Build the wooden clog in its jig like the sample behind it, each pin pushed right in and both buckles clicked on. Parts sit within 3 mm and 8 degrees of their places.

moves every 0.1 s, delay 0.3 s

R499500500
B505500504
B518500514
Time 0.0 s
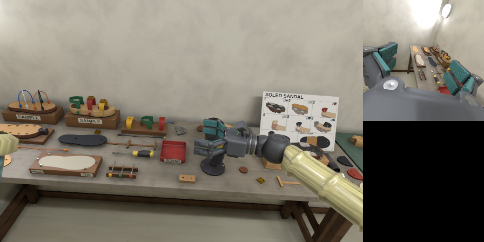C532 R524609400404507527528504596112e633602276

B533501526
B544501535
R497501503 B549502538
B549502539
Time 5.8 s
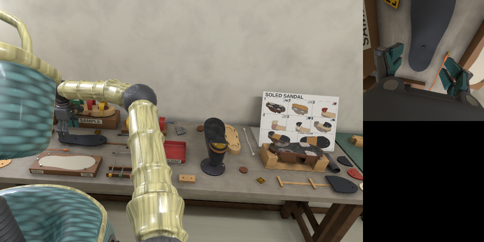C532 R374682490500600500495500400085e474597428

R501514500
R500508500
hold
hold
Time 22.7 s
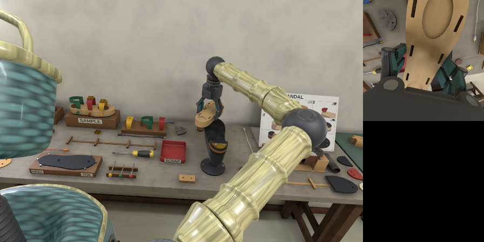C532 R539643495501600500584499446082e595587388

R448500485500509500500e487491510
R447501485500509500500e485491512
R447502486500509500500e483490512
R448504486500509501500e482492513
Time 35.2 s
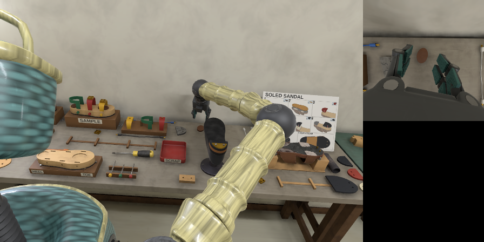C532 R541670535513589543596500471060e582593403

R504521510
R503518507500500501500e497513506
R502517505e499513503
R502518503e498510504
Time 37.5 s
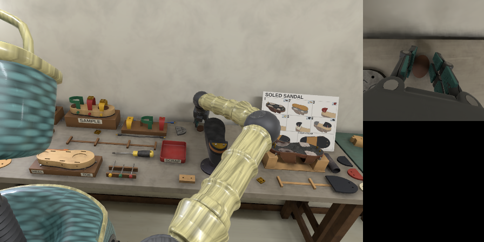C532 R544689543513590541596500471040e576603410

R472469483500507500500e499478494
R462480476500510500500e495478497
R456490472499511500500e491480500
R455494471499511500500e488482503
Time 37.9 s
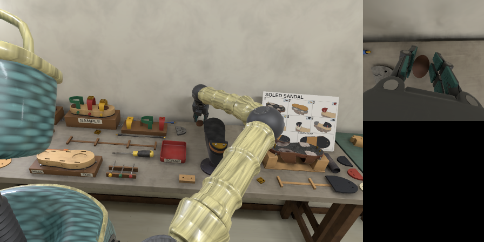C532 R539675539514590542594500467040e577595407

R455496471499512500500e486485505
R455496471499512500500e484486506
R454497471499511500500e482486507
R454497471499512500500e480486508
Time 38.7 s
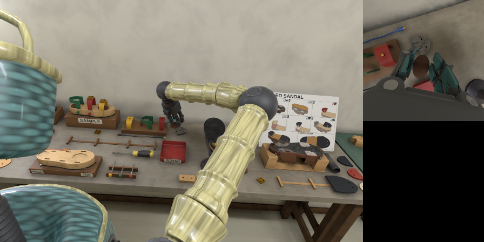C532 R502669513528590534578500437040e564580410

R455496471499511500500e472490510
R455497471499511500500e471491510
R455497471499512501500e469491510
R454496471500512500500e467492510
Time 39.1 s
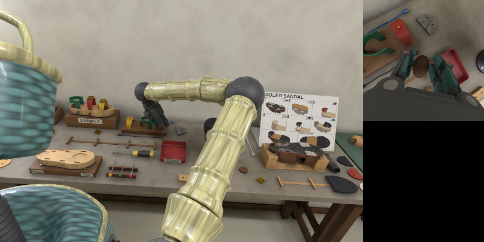C532 R483667499534590529565500424040e552575414

R454495471500512500500e467493509
R455496471499512500500e466493508
R456497471499511500500e465494508
R455498471499511500500e466495507
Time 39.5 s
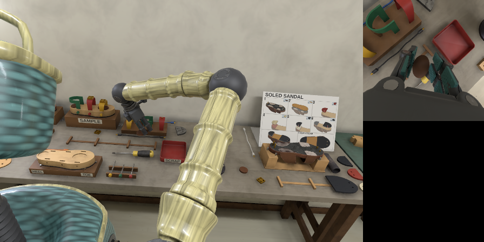C532 R461665484539590522549500413040e538571418

R455499471500512501500e464497507
R455501471500512500500e463499507
R455504471499511500500e462501507
R455505471499511500500e462502506
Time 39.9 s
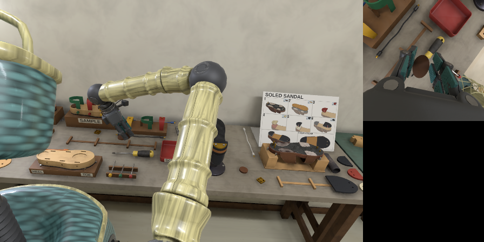C532 R444664472541590515535500406040e522569420

R456506471500512500500e462504505
R457506472500511501500e463505504
R461506475499510501500e467504502
R467505478499509500500e471504501
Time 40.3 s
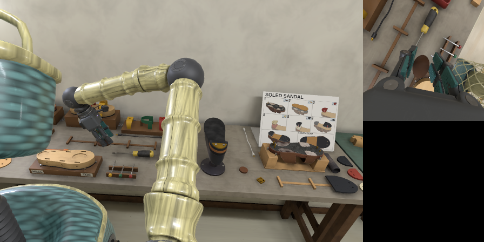C532 R425666458544589508517500402040e505570422

R476503484500506500500e479504501
R484502490500504501500
R492501495
R498500498
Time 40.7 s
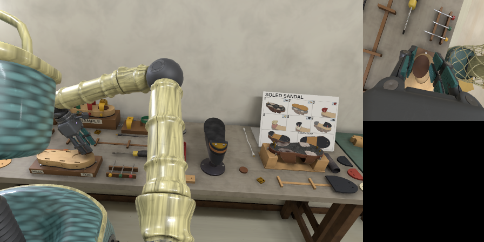C532 R409668447545589501503500400040e492571422

R500499500500500500500
hold
R500500500
hold
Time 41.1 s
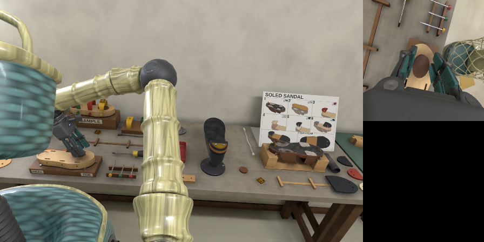C532 R406669445544590500500499400040e490572422

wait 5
R501500499
hold
R500500500
hold
hold
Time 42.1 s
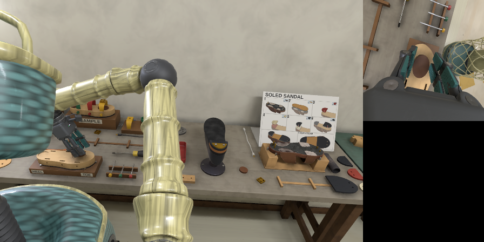C532 R406669445544590500500499400040e490572422

R500504500
R501508501500499499500
R501509501
R500507500501500500500
R500506500
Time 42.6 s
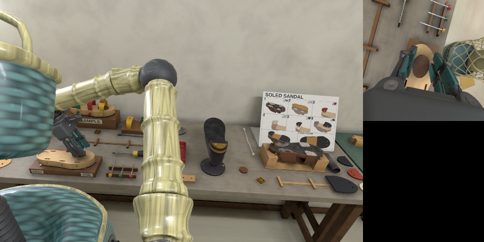C532 R406670445544590500500499400040e490572422

R500506500e501506503
R500504500
hold
hold
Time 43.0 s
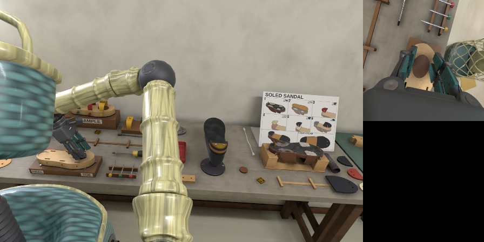C532 R407673445545590501501500400040e489574423

hold
hold
R500501500500500500513
hold
hold
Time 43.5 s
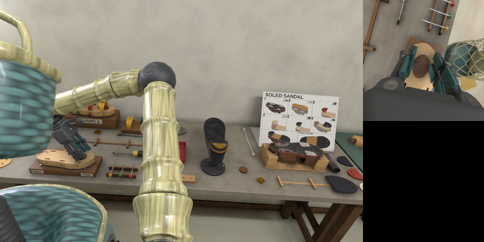C532 R407674445544590500501500400040e489574423

R500500499
hold
hold
hold
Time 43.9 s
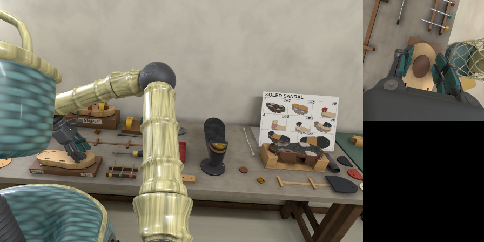C532 R407674445544590500501500400053e489574423

R499491500500499500500
R501483501500498500500
R518482501500496500500e520488496
R537485501500493500504e538487495
R549486502500490500500e548486493
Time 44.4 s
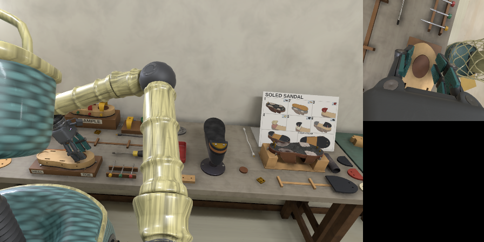C532 R406671445544590501502500400053e490572422

R551487501499490500500e551486490
R550487501499490500500e551487488
R551487502500490500500e552489486
R552487502500490500500e552491484
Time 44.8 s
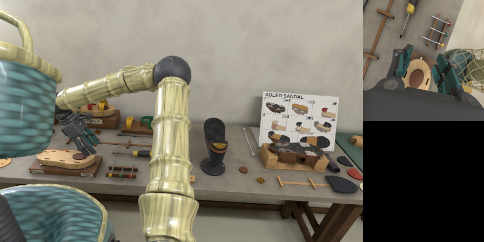C532 R423665447544590506514500401057e510566420

R551487502500490500500e552493482
R551487502500490500500e552494480
R551487501499490499500e551496478
R551487501500490499500e551499476
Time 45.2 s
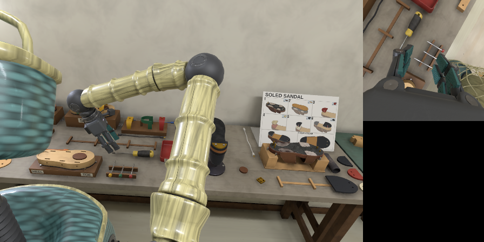C532 R449658449541590514531500405057e534562414

R551487502500490500500e551500473
R551487502500490500500e551502470
R551487502500490499500e550505469
R551488501500490499500e548508467
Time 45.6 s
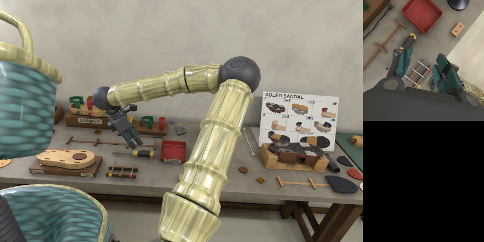C532 R469654450539590519544500410057e558561403

R550487501500490500500e547510465
R550487501500490500500e546512463
R551487502499490500500e544515462
R551487502500490499500e542518461
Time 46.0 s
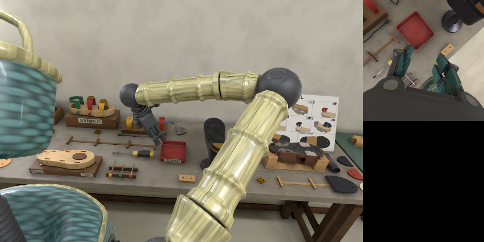C532 R494647452534590526560500420057e581565389

R551487501500491499500e540521460
R551487501500491500500e537523460
R551488502500490500500e534525460
R551490502500490499500e531527462
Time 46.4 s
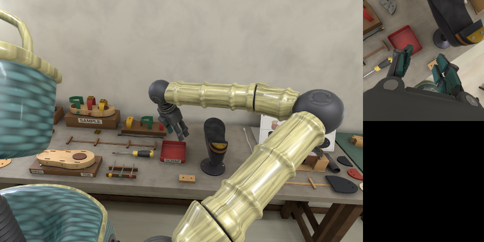C532 R514642453530591530570500429057e601573372

R551492501500490499500
R552496501500490499500
R552499501500490500500
R552501501500490500500
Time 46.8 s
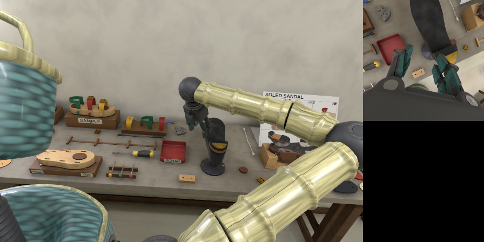C532 R540637455524591534582500442057e616585355

R552503501500490499500
R551504502500489499500
R550506501500490500500
R547515501500491500500
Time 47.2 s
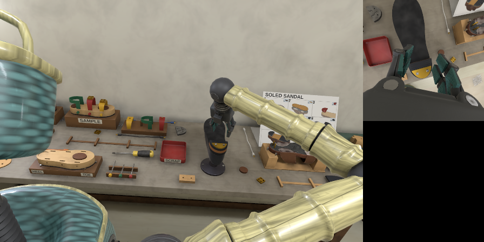C532 R561637456519591537589501454057e626600340

R540527501500492499500
R525540501500495499500
R513548501500497499500
R506551500
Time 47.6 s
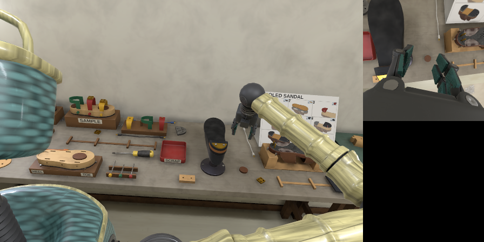C532 R583643458512591539595501469057e630613329

R503550499
R503546499501499500500
R503539500
R502528500
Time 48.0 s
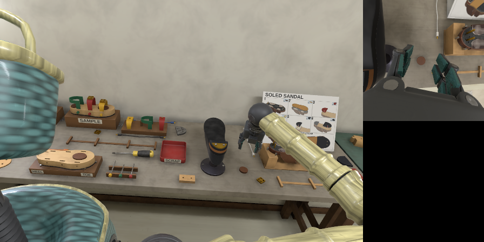C532 R589664459511591539596500473057e631620326

R501518500
R500508499
R500502499
hold
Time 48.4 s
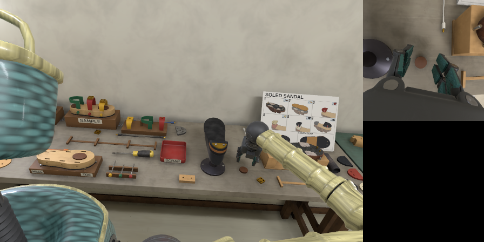C532 R591680459511591540596500473057e632623325

hold
hold
hold
hold
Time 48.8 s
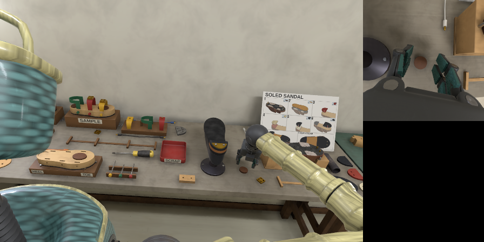C532 R591681458511591540596500473057e632623325

hold
R499499500
hold
R499499500
hold
R499499500
hold
R499500500499499500494
R499504499
R499509499
R499512501
R500513504
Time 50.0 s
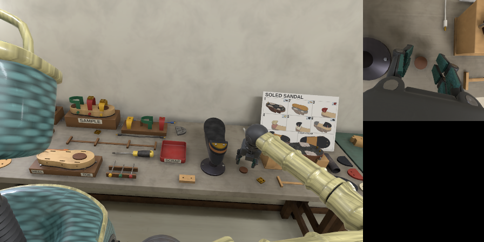C532 R591682459510591539597500474051e632623325

R500511504499500499500
R500509503
R500505502500500500500
hold
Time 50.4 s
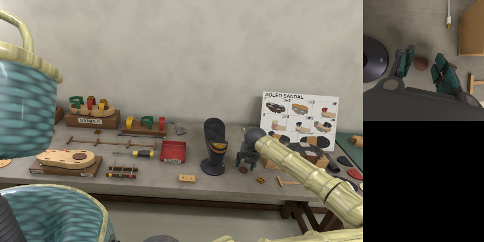C532 R591687459511591539597500474051e631621327

hold
R499498500500500500460
R499499500500500500460
R500499500500500500460
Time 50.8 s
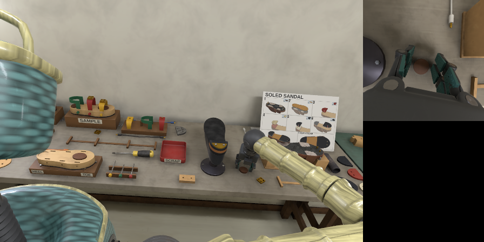C532 R591689460511592539597500474051e631621328

R500499500500500500461
hold
hold
R499490499
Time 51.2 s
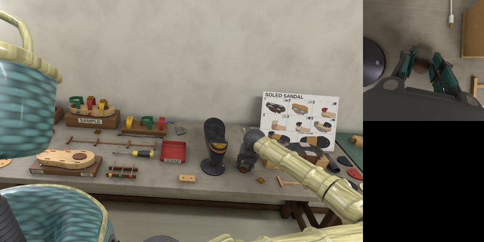C532 R591689460511592538597500474038e631621328

R498479499
R497466500
R495457500
R493450500
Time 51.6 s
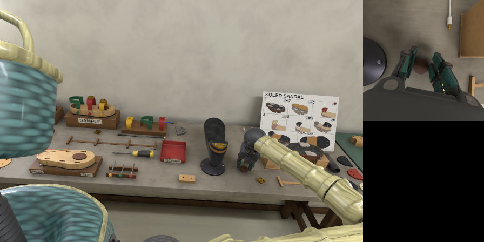C532 R591685460511592539597500474038e631621327

R492446499
R491444500
R490446500e498487508
R484449500e497485511
